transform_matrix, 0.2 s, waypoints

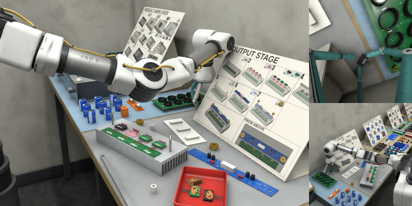R 742 -236 764, 2 -2 -100, 93 37 2, 36, tips 0 -21 166, 23 12 167, -23 12 167. Base. Camera -59 -1003 1246, 55 75 -36, 80 -59 0
matrix: -0.373 0.927 0.024 0.742 0.927 0.374 -0.017 -0.236 -0.025 0.016 -1.000 0.764; gripper: 0.036; thumb: 0.000 -0.021 0.166; index: 0.023 0.012 0.167; middle: -0.023 0.012 0.167
base: 0.000 0.000 0.000

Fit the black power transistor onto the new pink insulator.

matrix: -0.359 0.933 0.024 0.742 0.933 0.360 -0.018 -0.234 -0.025 0.016 -1.000 0.776; gripper: 0.021; index: 0.019 0.011 0.166; middle: -0.018 0.010 0.165
base: 0.000 -0.001 0.000
